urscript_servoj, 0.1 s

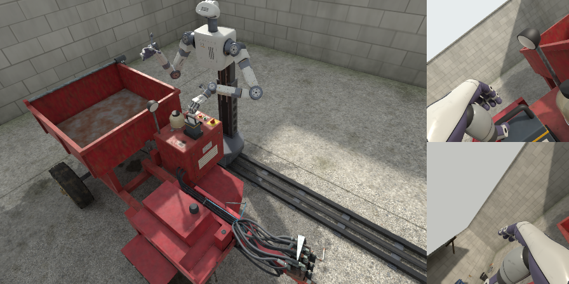R joints 14 25 25 134 -103 58 -113, 472 -230 1347, 30 95 9, 93 -31 19, 96, tips 15 -12 123, 21 106 124, 4 106 125, -13 107 122, -28 104 102. L joints 21 43 -59 128 -18 -61 69, 484 93 976, 46 -15 -87, -86 17 -48, 39, tips 16 -22 124, 21 -75 125, 4 -77 125, -12 -76 122, -28 -79 109. Torso joints 809. Base. Camera 1574 1152 2092, -56 -46 -69, -58 81 -6
servoj([0.2412, 0.4312, 0.4373, 2.3362, -1.8026, 1.0065, -1.9800]) # right
rq_move(0) # right
set_thumb([0.015, -0.012, 0.123]) # right
set_index([0.021, 0.106, 0.124]) # right
set_middle([0.004, 0.106, 0.125]) # right
set_ring([-0.013, 0.107, 0.122]) # right
set_little([-0.028, 0.104, 0.102]) # right
servoj([0.3582, 0.7490, -1.0302, 2.2289, -0.3084, -1.0567, 1.1994]) # left
rq_move(151) # left
set_thumb([0.016, -0.022, 0.124]) # left
set_index([0.021, -0.075, 0.125]) # left
set_middle([0.004, -0.077, 0.125]) # left
set_ring([-0.012, -0.076, 0.122]) # left
set_little([-0.028, -0.079, 0.109]) # left
set_torso([0.809])
set_base([0.000, 0.000, 0.0000])

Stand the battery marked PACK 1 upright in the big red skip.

servoj([0.3581, 0.7495, -1.0300, 2.2297, -0.3075, -1.0579, 1.1989]) # left
rq_move(199) # left
set_thumb([0.016, -0.028, 0.122]) # left
set_index([0.021, -0.070, 0.124]) # left
set_middle([0.004, -0.073, 0.125]) # left
set_little([-0.028, -0.078, 0.109]) # left
set_base([0.000, 0.000, -0.0001])
